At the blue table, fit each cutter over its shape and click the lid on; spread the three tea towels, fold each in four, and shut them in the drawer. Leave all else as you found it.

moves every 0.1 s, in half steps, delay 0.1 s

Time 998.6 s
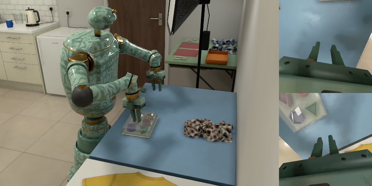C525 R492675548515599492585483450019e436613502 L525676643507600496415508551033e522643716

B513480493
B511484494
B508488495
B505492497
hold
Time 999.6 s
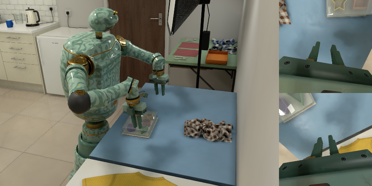C525 R493675536514599491584483448019e435613489 L528676629507600496416508553033e527643700

hold
R505500504500498500503 L505502497
R514504509501496502504 L511504492500498500503
R529508517501494502500 L522508486501496502500
R542512523502492504503 L533512481501494502500
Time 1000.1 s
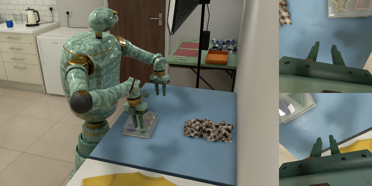C525 R495676537514599492585484450023e437613489 L530676628507600496415508553036e527644699

R549514529503490505500 L541514474500492500500
R555516532503488505503 L546516472500490500500
R558516533502486504500 L548516471501490502500e496520462
R558516533502486504503 L548518471501490502500e495520460
R559516535502486504500 L548518471500492500500
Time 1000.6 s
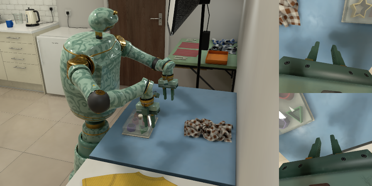C525 R510680545510599495591489459032e453616495 L542681621505600498411506545036e527647691

R559514535502486504503 L550516470500492500500
R558514533502488504500 L549516468498490501500
R558516533502488504503 L549516468498490501503
R558520533503486505500 L548518471500492500500
R558522529503486505500 L548520471500492500500
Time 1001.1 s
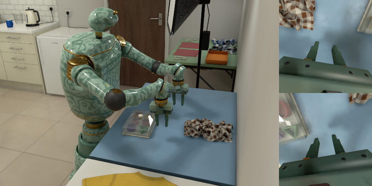C525 R526685554505600498595495470038e469620506 L555686612503600498407504538039e527649679

R554528526502490504500 L544524472500492500500e492506450
R550534523503494505500 L538530473500494500500
R549540517503494505500 L533538476501496502500
R549544515503494505500 L530542480
R540540513503496505500 L525538483500500500500
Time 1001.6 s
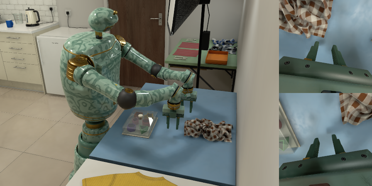C525 R541695560498600501598502479038e481626520 L566695605501600500405501532039e525649665

R530530509502498504500 L518530486500500500500
R521518505500498500500 L511520490500500500500
R511512503500498500500 L506512495
R504504500 L504504498
hold
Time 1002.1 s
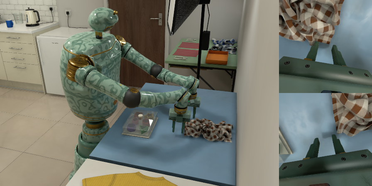C525 R547701562495600502598505481038e486631531 L570702602500600500405500533039e524648658

R500498500
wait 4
L498498501
hold
L498498501
hold
hold
R500500500 L500500500
R502502499 L502502499
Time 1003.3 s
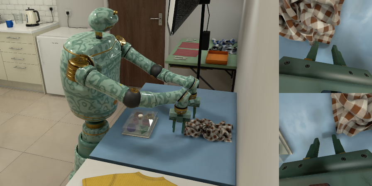C525 R547701562495600502598505481038e486631531 L570702602500600500405500533039e524648659

R506502499 L503502496
R510504497 L504504495500500500497
R512506498 L506506495
R514508497 L508508494500502500500
R512508498 L506508495
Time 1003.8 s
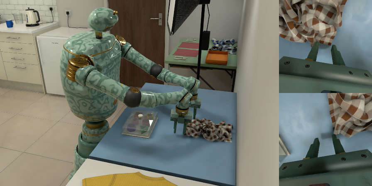C525 R549702562495600502598505481038e487632533 L571703601500600500405500533036e524647657

R508510498 L503510496
R504510500 L501510497500500500500
R504510498 L502508499
R502506499
R500504500 L500502500
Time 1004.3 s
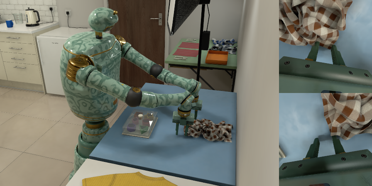C525 R552705561495600502598505481038e488633537 L572706600500600500406500533036e524646654

hold
hold
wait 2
R498500501
R498502501
R500504500
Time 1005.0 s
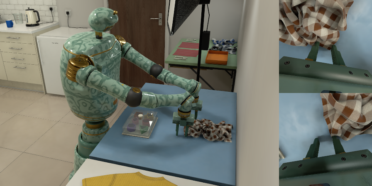C525 R552706561495600502598505481038e488633537 L572706600500600500406500533036e524646654

R498504501
R492504502
R485504501
R480504501
R477504503
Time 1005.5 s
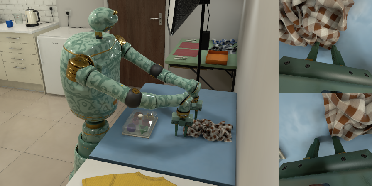C525 R550707562496600502598504481038e487634536 L572706600500600500406500533036e524646654

R474504502
R472504503
R471504504499500503500
R471504504
R471504504
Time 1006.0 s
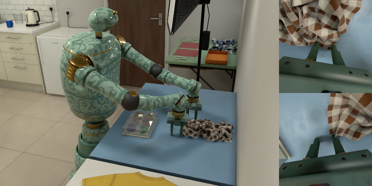C525 R544706563496600501598504481038e484634530 L572706600500600500406500533036e524646654

R471504504
R472504503
R476504501
R480504501
R487504500
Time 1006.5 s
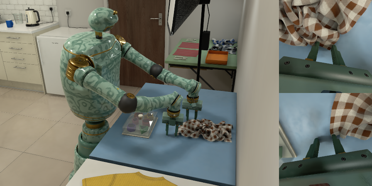C525 R538706564496600502598504481038e481635525 L572706600500600500406500533036e524646654

hold
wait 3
L500498500499502498500
L500498500498504496500
L501498502498506496497
L501498502497506495500
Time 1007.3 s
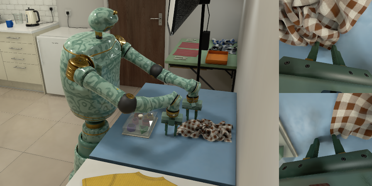C525 R537706564496600502598504481038e481635524 L572706600501600499406501535036e524646654

L502496499497506495500
L502496499497508495500
L502496499496508493497
L503498501496508493500
L502500499497508495500
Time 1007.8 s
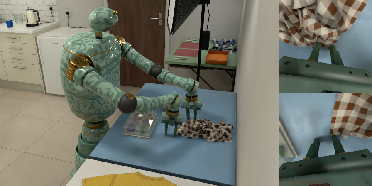C525 R537706564496600502598504481038e481635524 L573705600506600496409507541030e524648658

L502500499497508495500
L500500500498508492500
L502500499498508492500
L502502499497506495500
L501502502497506495500
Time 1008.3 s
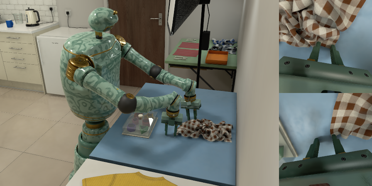C525 R537706564496600502598504481038e481635524 L574706600512599493413514547030e524650661

L501502502498506496500
L500500500499504498500
L499498498499502498500
hold
L500500500
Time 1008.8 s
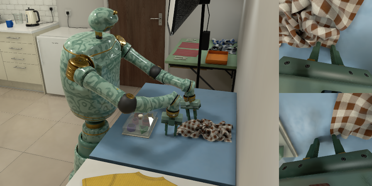C525 R537706564496600502598504481038e481635524 L574706600515598491416517551030e523651663

hold
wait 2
L500500500
L500502500
L500504500
L500506500
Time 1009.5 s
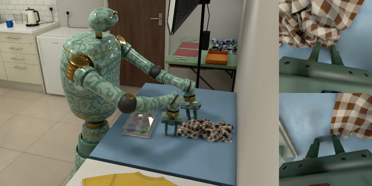C525 R537706564496600502598504481038e481635524 L574706600515598491416518551030e523651663

L498506501
hold
R494506501 L496506502
R489506501 L493504504500500500503
R485504501 L488504506
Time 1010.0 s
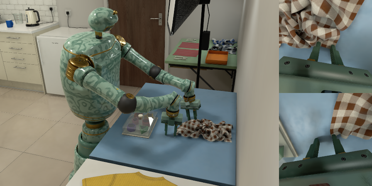C525 R537706564496600502598504481038e480635524 L574707600515598491416518551030e523652663

R481504503 L483506511
R479504502 L481506512
R477504503 L481506515500500500504
R475504504 L478506514
R475504504 L478506514
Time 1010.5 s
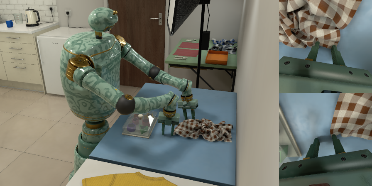C525 R533706565496600502598504481038e479635522 L570706602515598490416518551036e522654668

R478504505 L481506512
R481504503 L483506511
hold
R493504499 L496506505501500502503
hold
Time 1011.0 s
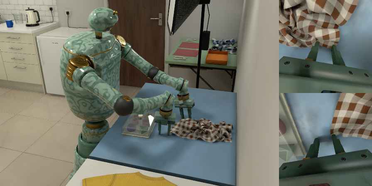C525 R528706566496600502598504481038e477635519 L566706605515598490416518551036e521656672

L499506503502500499500
hold
hold
L498506501500500500500
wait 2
R497502499
R497496499499502498500
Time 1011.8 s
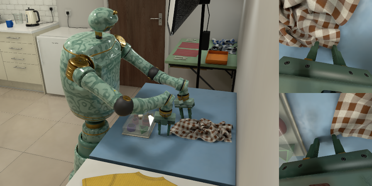C525 R528706566496600502598504481038e477635519 L566706605515598491416518551039e521656672

R498486501497504495500
R501480502496504493500
R503480501496506493500
R509482500498508492500
R513484500497508490500
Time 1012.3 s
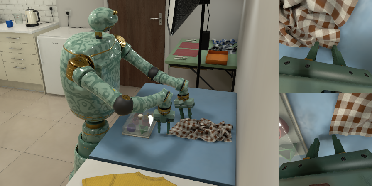C525 R528703566501600500597499477038e476633518 L566706605515598491416518551039e521656672

R513486500497508490500
R515492499497510490500
R519496497497510490500
R521500498497510490500
R523502497497510490500
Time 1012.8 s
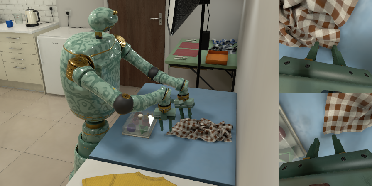C525 R533700565510599496595490469038e477631517 L566706605515598491416518551039e521656672

R523504497499510489500
R524504499499508489500
R520506499498506492500
R513508500497506495500
R509508500496504497500
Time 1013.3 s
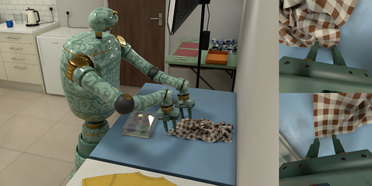C525 R539701565518598493590481462038e477633519 L566706605515598491416518551039e521656672

R506506499496502497500
hold
hold
hold
R498500501501500502500
R498502501 L499506503501500502500
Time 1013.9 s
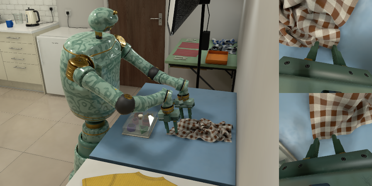C525 R540703564520598491589478460038e478633520 L566706605515598491416518551039e521656672

R496504502505500504500 L499506503503500505500
R496508502505500506500 L498506501505500504500
R496508502505500509500 L496506502505500506500
R496508505506500511500 L496506502505500509497
R497506504506500511500 L499504503505500509500
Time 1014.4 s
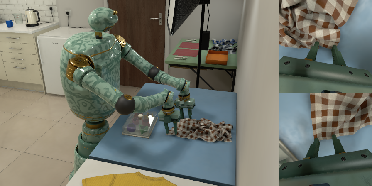C525 R539704565515599494590484459038e478634521 L566707605511599493415513551039e522655669

R498504501504500512500 L499504503505502506500
R498502501504500512500 L501502502505502506500
R498500501503500510500 L501502502506500508500
R500500500502500508500 L500502500504500507500
R500502500504500507500 L498500501503500505503
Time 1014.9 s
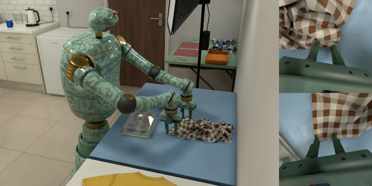C525 R539705565504600498591495459038e480634524 L566707605503600498415503552036e523653665

R500502500503500505500 L498500501
L500500500501500502500
L500500500500500500497
hold
hold
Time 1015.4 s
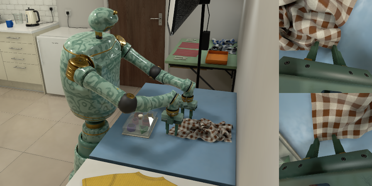C525 R539706565500600500591500459038e481634525 L566707605500600500414500552036e523652663

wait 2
R498500501 L498502501
R498504501 L498504501500500500503
R500506500
R500506500 L500506500
R500506500500500500496 L500506500501500502495
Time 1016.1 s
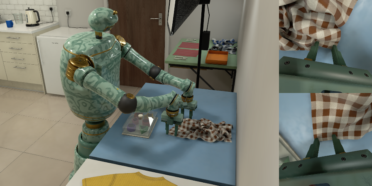C525 R539707565500600500591500459038e481635525 L566708605500600499414501552039e523652663

hold
R500508500501500502497
hold
R498506501 L498508501
L498508501500500500497
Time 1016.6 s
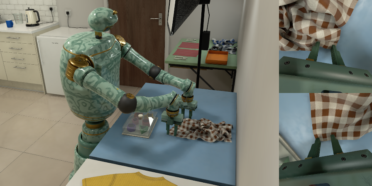C525 R539707565500600500591500459031e481635525 L566708605500600500414500552034e523652663

L498506501500500500509
hold
R498506501500500500497 L500506500501500502496
hold
L498508501
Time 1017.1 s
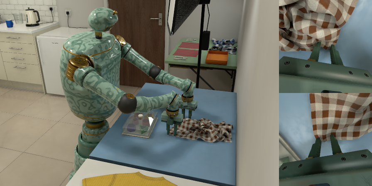C525 R539707565501600500591499459028e481635525 L566708605500600500415500552029e523652663

hold
L498506501
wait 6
L498508501
hold
hold
L498506501
hold
hold
hold
hold
L498508501
hold
R500508500
L498506501
hold
R498506501
L498508501
hold
hold
L498506501
hold
hold
hold
L498508501
hold
hold
L498506501
R500508500
hold
R497506499 L498508501
hold
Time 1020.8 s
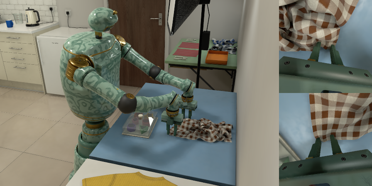C525 R539707565501600500591500459028e481635525 L566708605500600500415500552029e523652663

hold
hold
L499506503
R500508500
hold
L498508501
R498506501
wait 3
R500506500501500502495 L498506501500500500495
hold
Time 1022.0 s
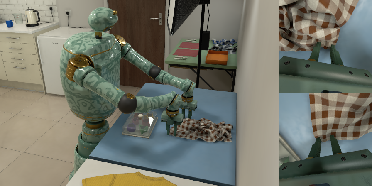C525 R539707565501600500591500459025e481635525 L566708605500600499415501552025e523652663

L499508503503500501497
hold
R497506499500500500495 L501506502501500502497
hold
L498508501
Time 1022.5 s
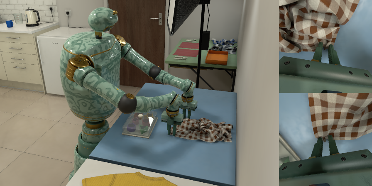C525 R539707565501600501591500459018e481635525 L566708605500600500415500552018e523652663

R500508500
R500508500498500501495 L499506503500500500495
hold
R497506499
L499508503
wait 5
R500508500
hold
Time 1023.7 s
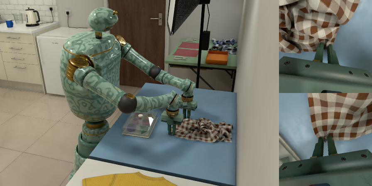C525 R539707565501600500591499459013e481635525 L566708605501600499415501552013e523652663

hold
R497506499
hold
hold
hold
L499506503
R500508500
hold
L499508503
R497506499
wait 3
R500508500
hold
hold
R499506498
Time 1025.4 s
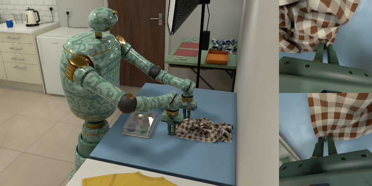C525 R539707565500600500591500459013e481635525 L566708605501600499415501552013e523652663

hold
hold
hold
hold
hold
hold
hold
R500508500
hold
hold
R499506498
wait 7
R500508500
hold
R497506499
hold
R500506500500500500496 L499508503503498501496
hold
hold
R498508501501500502497
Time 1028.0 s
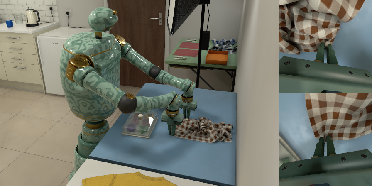C525 R539707565501600500591499459009e481635525 L566708605501600500414501551009e523652663

L498506501
R499506498500500500506
L500508500
hold
hold
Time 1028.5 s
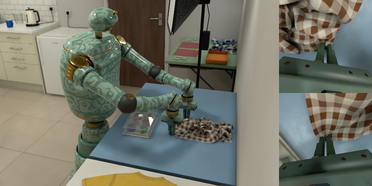C525 R539707565501600500591499459008e481635525 L566708605501600500414500551009e523652663

hold
R498506501499500503495 L499506503500500500495
R498504501
L499504503
R499504498
L500504500
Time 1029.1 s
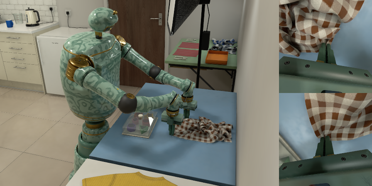C525 R539707565500600500591500458002e481635525 L566708605501600500414501552003e523652663

R499504498500500500500
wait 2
R501498497499498498500 L499498503
R505490493 L501490506499498498500
R510476486498496496500 L504474512498494496500
R512462480497494495500 L504460516497490495500
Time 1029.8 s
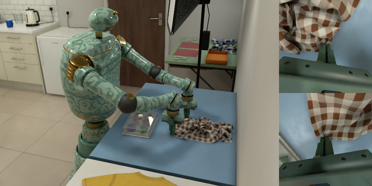C525 R540705564501600500591499460002e481635525 L566706606502600500414502550003e523652664

R515452476496494493500 L507450519496488493500
R518448475497494490500 L508444520495488491500
R521446475496494488500 L512442519494488488500
R521444475494496485500 L514440518493490486500
R520442478493498483500 L515440517493494483500
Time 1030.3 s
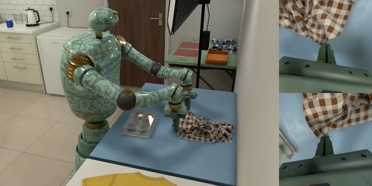C525 R545692557510599497593489465002e480628520 L569692611511599495409512541003e526650673

R521442480493498483500 L516440514493494483500
R521440480493498481500 L516440514493492483500
R521442480493498481500 L516440514492492484500
R520440483493498483500 L516440514491494482500
R519440484493498481500 L517440511493496481500
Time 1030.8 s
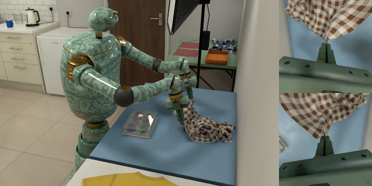C525 R551676552527596490590471468002e478621515 L574675615528596490410530533003e528646681

R517438489494498480500 L518438509494498480500
R519438493493500479500 L516438505493498479500
R518438495492500480500 L516436505492500480500e505490509
R517436498492500480500 L518438504493500481500e505492506
R517434498493500479500 L518438504494500480500
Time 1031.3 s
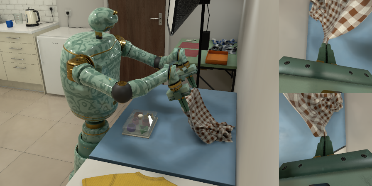C525 R556658549544588484583453471002e476614511 L579658616545588483417548529003e530642685

R517434498493500479500 L518436504493500479500
R516434496493500479500 L516434505493500479500
R517434498492500477500 L516436505493500479500
R517434498492500477500 L515434503493500479500
R515436499493500479500 L517436502492500480500
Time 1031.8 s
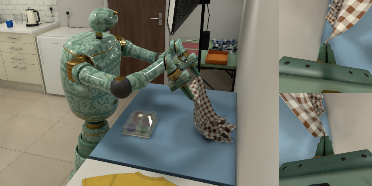C525 R561640548561576479572435475002e476608510 L584640617561576478429565526003e532638687

R517436498493500479500 L518434504492500480500
R517434498492500480500 L516434505493500479500
R517434498492500480500 L517436502493500479500
R518432500493500479500 L518434500493500479500
R518434500493500479500 L516434501493500481500
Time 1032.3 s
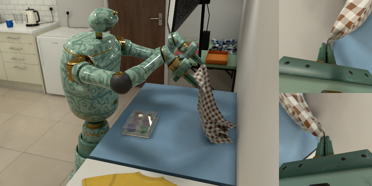C525 R566622548575561474558421480002e476603510 L589623618575561474443579521003e534633688

R517434498493500479500e499476503 L516434501493500481500
R518434500493500479500 L517436502493500479500e504488495
R518434500493500479500 L517434502493500479500
R518434500493500479500 L517434502492500480500
R517434498493500481500 L516436501492500480500
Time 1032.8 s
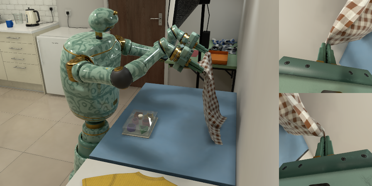C525 R571604547585544471541410486002e476598512 L594605618584544470458590515003e536629687

R512444498493500483500 L512446501495500482500
R511456499495500487500 L510456502495500487500
R506470499497500490500 L507470501497500490500
R503482501499500494500 L503484501499500494500
R501490502 L500492500
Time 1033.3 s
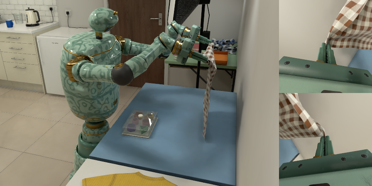C525 R575592547589532469530405490002e477595513 L598593618589532469470595511003e537625687

R500496500499500498500
L498498501
hold
hold
hold
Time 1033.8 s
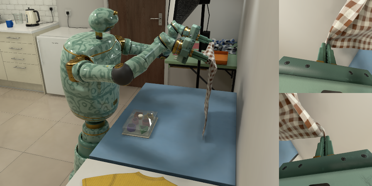C525 R575592547590531469529405490002e477595514 L598592618590532469470595511003e537624687

hold
R498498501
hold
hold
hold
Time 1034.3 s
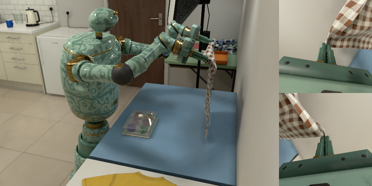C525 R575592547590531469529405490002e477595514 L598592618590532469470595511003e537624687

hold
hold
hold
hold
hold
